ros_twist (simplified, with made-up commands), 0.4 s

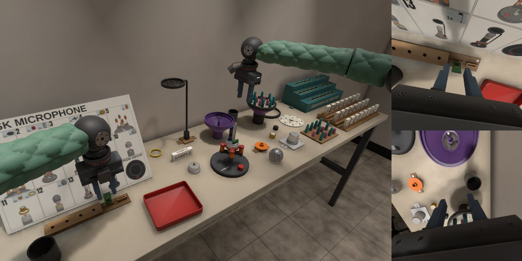R 925 -241 175, 0 0 -100, 95 30 0, 44. L 631 356 63, 0 0 -100, 27 -96 0, 31. Camera 104 273 587, 80 -28 -54, -31 -95 4

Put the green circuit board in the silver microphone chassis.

right_twist: {linear: {x: 0.000, y: 0.000, z: 0.000}, angular: {x: 0.00, y: 0.00, z: 0.00}}
right_gripper: {position: 0.044}
left_twist: {linear: {x: 0.002, y: -0.001, z: -0.012}, angular: {x: 0.00, y: 0.00, z: 0.00}}
left_gripper: {position: 0.031}
